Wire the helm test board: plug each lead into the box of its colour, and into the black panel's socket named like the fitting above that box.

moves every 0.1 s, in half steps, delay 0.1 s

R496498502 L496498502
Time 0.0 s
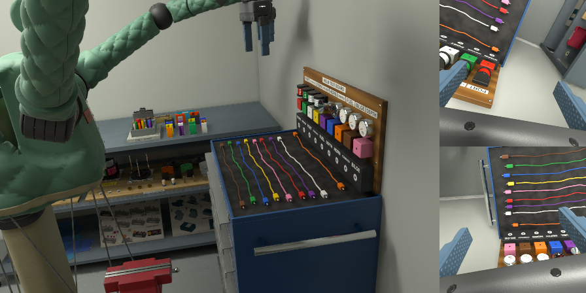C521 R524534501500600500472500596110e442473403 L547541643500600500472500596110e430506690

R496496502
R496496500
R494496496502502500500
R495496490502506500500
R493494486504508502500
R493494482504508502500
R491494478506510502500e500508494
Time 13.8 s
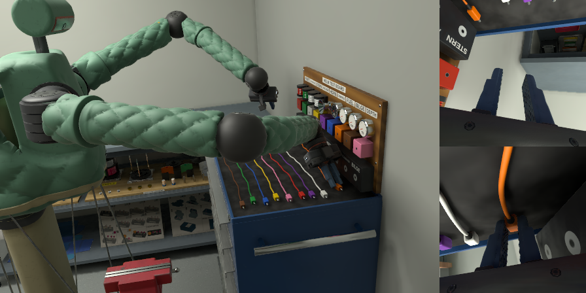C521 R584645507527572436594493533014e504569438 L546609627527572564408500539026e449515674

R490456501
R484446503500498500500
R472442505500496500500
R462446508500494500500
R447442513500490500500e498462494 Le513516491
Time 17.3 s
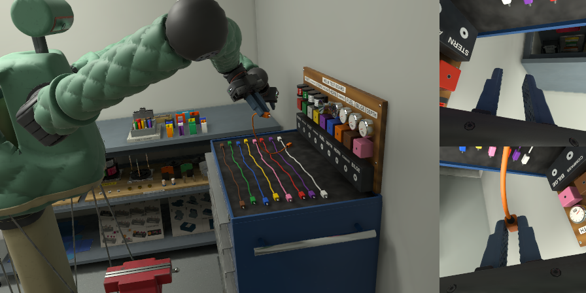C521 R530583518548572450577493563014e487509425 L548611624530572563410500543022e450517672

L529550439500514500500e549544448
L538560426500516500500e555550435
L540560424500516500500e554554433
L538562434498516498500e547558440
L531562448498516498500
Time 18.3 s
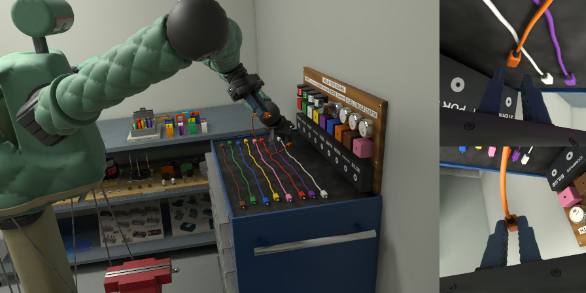C521 R530583518548572450577493563014e487509425 L561639603541572556420500559022e465535654

L496500500500502500500
hold
hold
L500502504500502498500
L504506506500506498500
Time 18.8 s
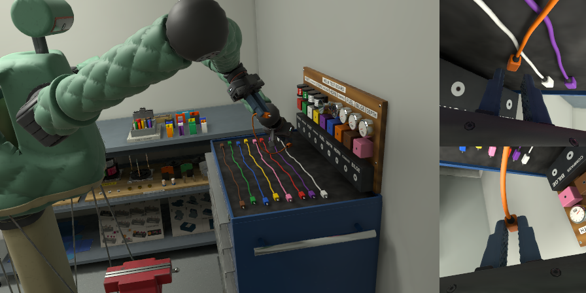C521 R530583518548572450577493563014e487509425 L561640603543572555421500561022e465535655

L506514508500508500500
L505518510498506500500
L505520510
L505514510
L502506506
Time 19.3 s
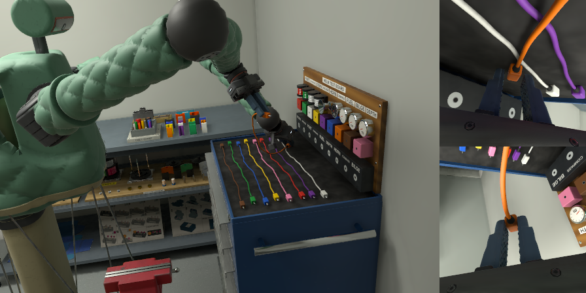C521 R530583518548572450577493563014e487509425 L563645605544572553423501564022e465538656

L498500504
hold
L498498502500500500478
hold
hold
hold
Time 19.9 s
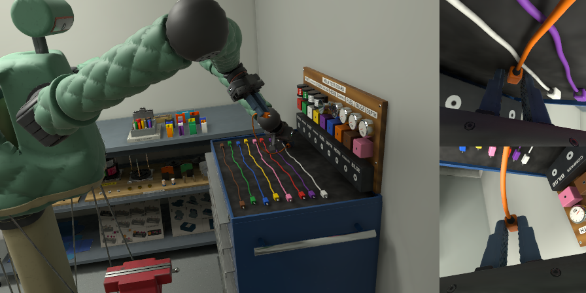C521 R530583518548572450577493563014e487509425 L563645605544572553423500564014e465539656

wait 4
R496498504 L496484500e507504488
R496500506 L496470498500502500500e505492488
R495506514498492500500 L497450488500506500500
R495512524498484502500 L493440480500512500500
R498520532498476502500 L490434467500518500500e494470498
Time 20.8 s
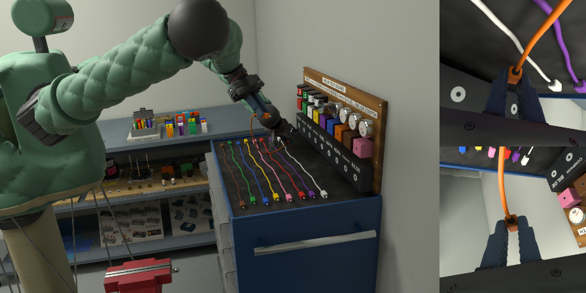C521 R530584520550572451575493566014e488509427 L563639603546572552425500566014e464533657

R504526534500470502500 L486432459500524500500e492464498
R517530525500466500500 L482430455500524500500e492466498
R529534514500466500500 L478424453500524500500e488464503
R544534500498466500500 L479422451500526500500e488464501
R556532493498466502500 L483424451500526500500e488466499
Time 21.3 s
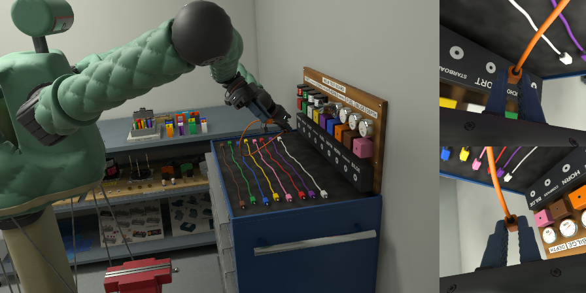C521 R535592525560572465555495584014e489513425 L559621592556572542440500580014e459520658

R567528487498466502500 L490430453500526500500e490470497
R571524488498466500500 L494444454500524500500
R573520490498466500500 L499460452500526500500
R570516496498466500500e495524478 L503482452500526500500
R560512505498466500500 L504506456498526500500
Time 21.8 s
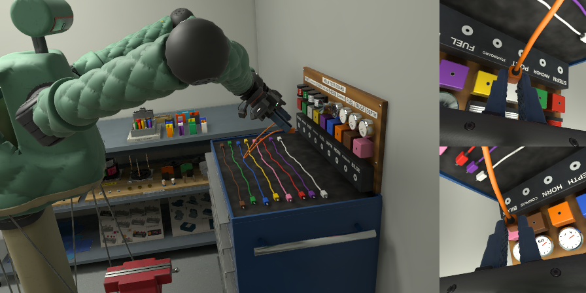C521 R553600522567572483527498596014e486520415 L558607579564572528460500592014e457513658

R549510517498466500500 L504528458498526500500e521532483
R539514528498468500500 L508548462500524500500e525542481
R536516538498468500500 L516560463500524498500e529554480
R536522540498470500500 L528570469500522498500e533566476
R540524538500476500500 L541574480498518500500e533570474
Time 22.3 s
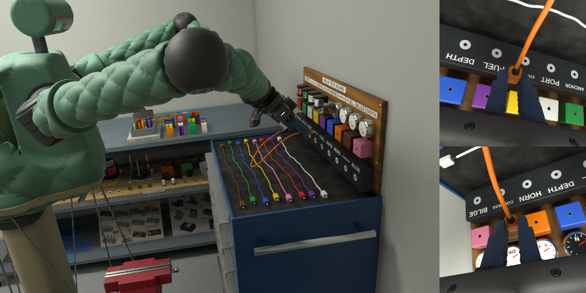C521 R566605528569572502497500600014e487523415 L562618568568572513482500598014e462522655

R549520527500486498500 L554564493498512500500e532568472
R555514517500494498500 L560552503e530566470
R552510509 L556536509e526556469
R542504506 L546522508
R526500505 L530510504
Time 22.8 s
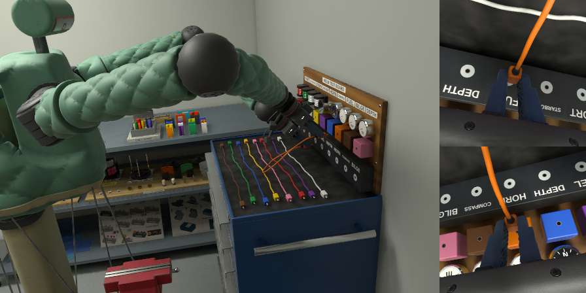C521 R580610533569572508488500599014e491525421 L576633567569572507489501599014e467533650

R514496503 L518500503
R504496502
R500496502
L496498502
hold
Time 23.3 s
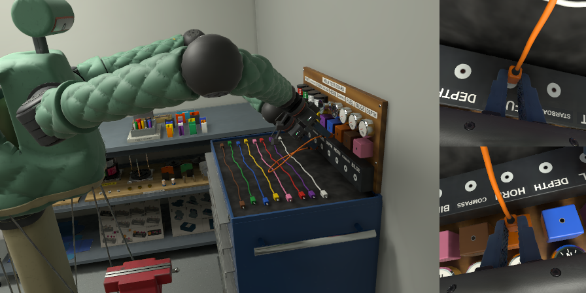C521 R583610534569572508489500599014e492526422 L580634568569572508489501599014e467535649

L498498502
R500496502 L500498502
R502496502 L504498502502500500500
R508496502 L508498502
R512496503 L512496503
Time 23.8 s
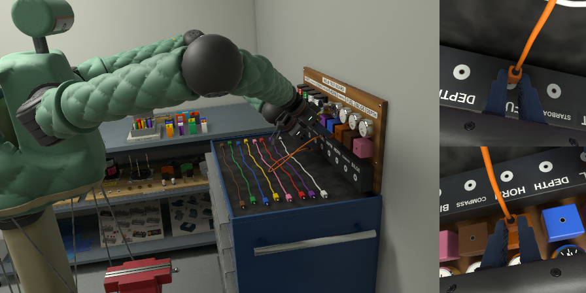C521 R584610534569572508489500599014e492526423 L581635568569572508489500599014e468536648

R514496503 L514496503
R514496505 L514496503e511518479
R518496505 L516498505e513518475
R520498503 L520498505
R522498503 L520498505
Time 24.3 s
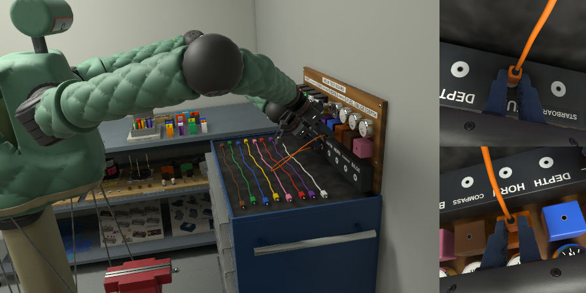C521 R586610534568573508489500599014e493526425 L585634568568573508489499599014e469536645

R522498503 L516500505
hold
hold
R506498502 L506498504
R500498502500500496511 L500498502498500498511
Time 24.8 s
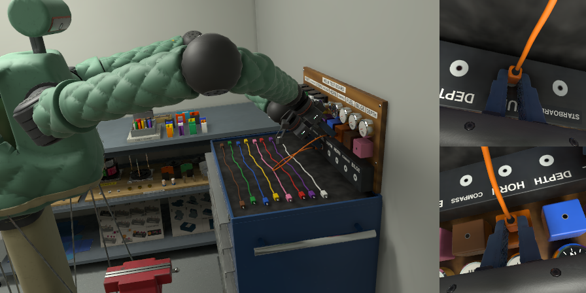C521 R587610534568573508488500599014e494527425 L585634568568573508489499599014e469537645

R498496502 L498498502
L498498502500500498500
hold
R488488499 L492490502
R482486499 L482488501
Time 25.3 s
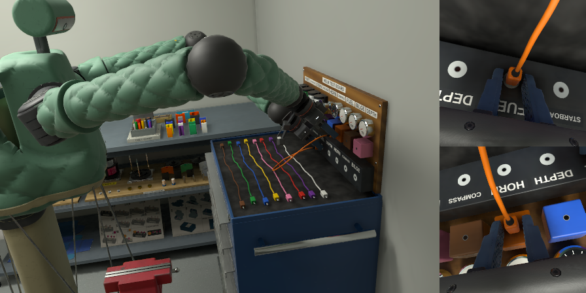C521 R588611534569572508488500599025e493526424 L585635568569572508489500599025e469536646

R472484499500500500500e502498504 L470484498
R450476497e494492494 L450474495e496488506
R432470494e487490481 L428462494e489474513
R415474488500502500500e483494475 L410452493500498500500e483466521
R409480485500504500500e485498475 L404446497500494500500e481464523
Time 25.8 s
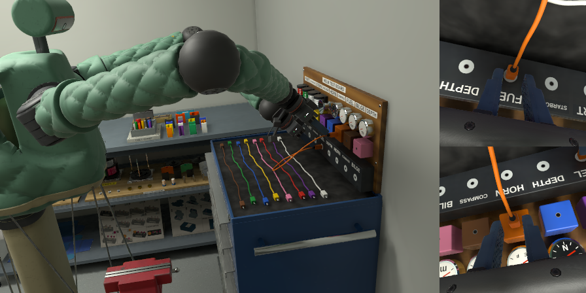C521 R574605532569572508489500599025e489523418 L571628567569572508488500599025e464528652

R417490474500514500500e489502479 L407438509500486500500e479460521
R432494464500522500500 L418434528500478500500e479458519
R456500456500530502500 L444442545500470502500e481466515
R478498453500536502500 L465454558500462502500e487478509
R492500454498540500500 L478472567500458502500e496492502
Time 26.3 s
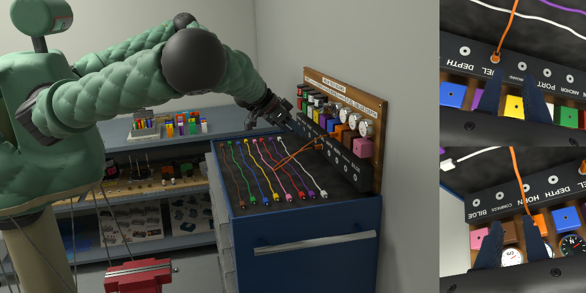C521 R559604522569572494510499600025e485522412 L553613575566572522468500595025e458516658

R500498460498540500494 L486482569500460500503e500500500
R500496464500540500500 L488492573500460500500e502508502
R500496466500540500500 L488496573500460500500e504514502
R500496468500540500500 L486496573502460500500e506518502
R499496472498540500500 L486496573502460500500e506516502
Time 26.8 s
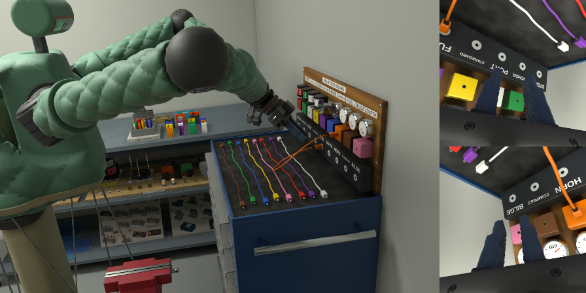C521 R560605513563572472541500591019e487521416 L551611591555572542439500579028e456514661

R499496476498540500500 L488498573500460500500e506518502
R499502480500540500500 L490500572500460500500e506522504
R497512482500540500500 L489510565500460500500e512530499
R497524484500538500500 L489520561500460500500e514532497
R499540486500540500500 L489532558500460500500
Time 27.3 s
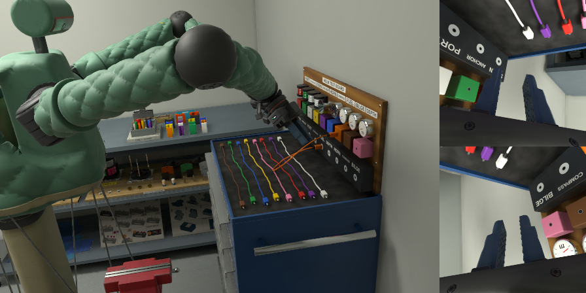C521 R561606507549572451570500571019e492523423 L549613609537572559415500553028e455517664

R499556486500540500500 L491542552500460500500
R497574488498540500500 L492558544500460500500
R497584488498538500500 L492568536502460500500e531566478
R497586490500538500500 L490570530502460500500
R496578492500540500500 L493562522500460498500
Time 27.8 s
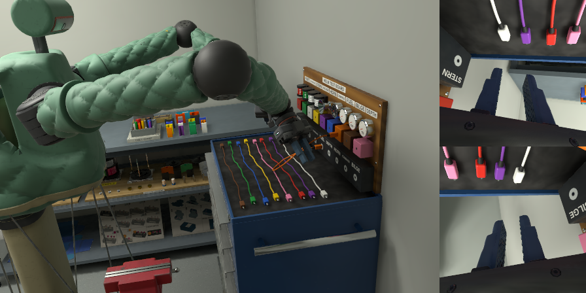C521 R561625504529572437591500542019e499534432 L547628620513572568402500519028e460530662

R496562494500538500500 L493550514500462498500
R496548498500534498500 L493538510500466500500
R496530498500524498500 L496524506500476500500e522544471
R496518500500516500500 L496512502500484500500
L496504500
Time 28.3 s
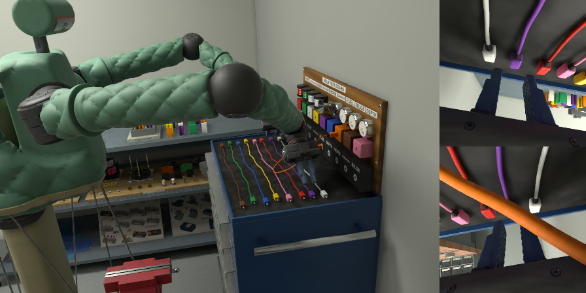C521 R561639502509572431599500514019e503543438 L547639623493572569401500490028e464540658

hold
hold
hold
R498502498500500500503 L498502504
R498506494500498500500 L498506506
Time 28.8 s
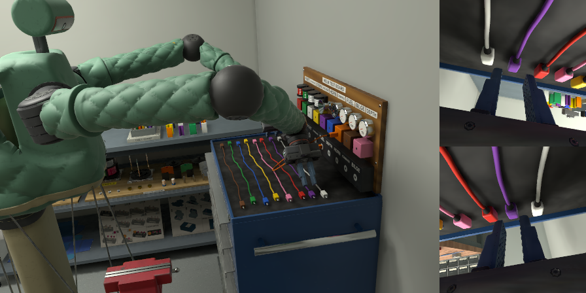C521 R561640502509572431599500513019e503544438 L547640623492572569401500489028e464540658

R499514488 L495514512500502498500
R499520486 L495520514
R499520486 L495522516
R499516490 L495516512
R498508494e507510516 L496508508
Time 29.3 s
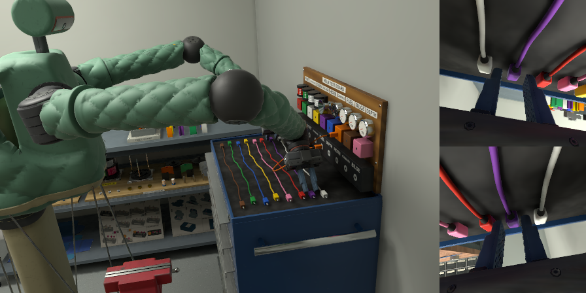C521 R561645499509572431599500514022e503546436 L546645626493572569401500489028e464543660

L496502504
hold
hold
R498496500500500500478 L498498502498500500472
hold
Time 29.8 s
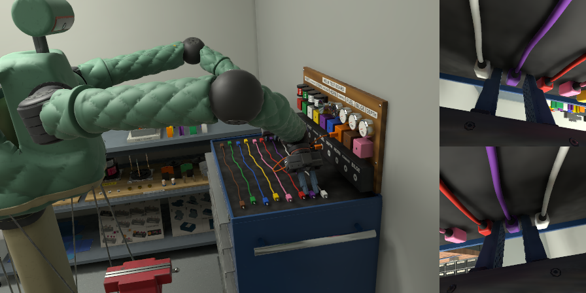C521 R561646498509572431599500514022e503546437 L546646626493572569401500490028e464544660

L498498502500500500500
hold
hold
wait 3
R496484502 L496484500
R496468504498498498500 L496468498500502500500e505496488
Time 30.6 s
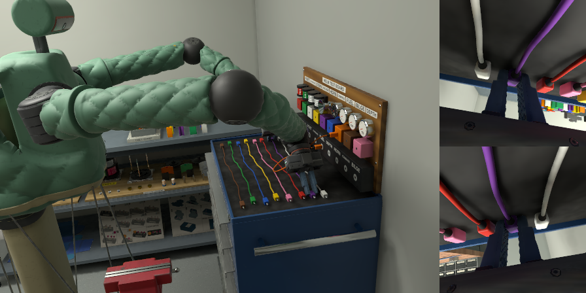C521 R561644498509572431599500514014e503545436 L546644626493572569401500490014e464543660

R492450508500492498500 L492448494500508500500e500478492
R485442511500486500500 L489436489500514500500e496470498
R477432513500476500500 L481426483500524500500e490460505
R469430514498468500500 L473422479500532500500e483450511
R459426512500464500500 L463418472500536500500e479446513
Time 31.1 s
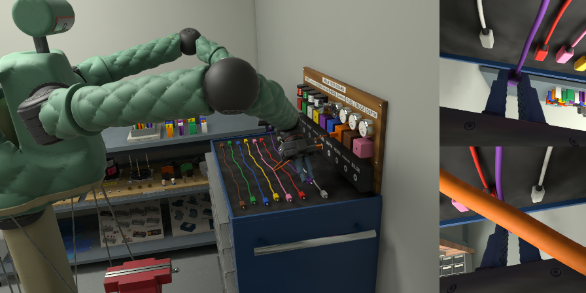C521 R557631501521572434595500530014e499536432 L543629623505572570400500506014e459530664

R456422508500462500500 L460412466500538500500e473440517
R458424502500462500500 L464414462500538500500e473444513
R466424502498460500500 L470412456500540500500e476446509
R476432503498462502500 L480424453500538502500e482456501
R484440505500462502500 L491432447500540502500e488464495
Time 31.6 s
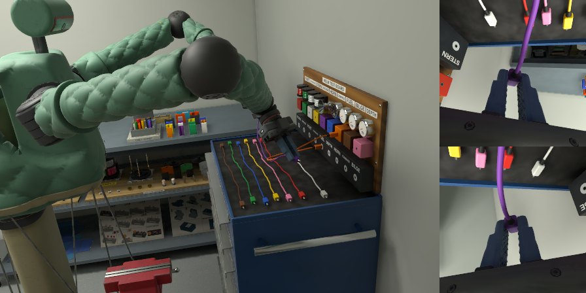C521 R548611502544572446577500564014e490525419 L535606611530572563410500544014e451512668

R494454508500460500500 L501450442500540500500e497480490
R500468508500460500500 L507464440498540500500e503488486
R507482512500462500500 L517480439500538500500e511498481
R515490517500460500500 L526488433500540500500e517506477
R525496521500460500500e493536476 L536498434500540500500e521514477
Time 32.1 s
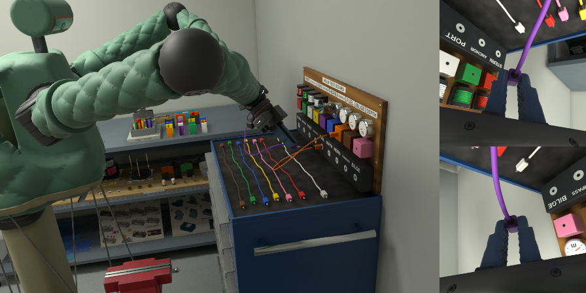C521 R550605504560572465549501587014e484522410 L540600594550572548431499573014e450507665

R533496524500462500500e497546476 L543498436498540500500e523520477
R540502530502462500500e503534490 L551500437498538500500e525524475
R544508538502460498500e508518502 L553502439498540498500e525528475
R540522546500460498500 L553504443500540498500e525530477
R535536550500460498500 L549510443500540498500e525534481
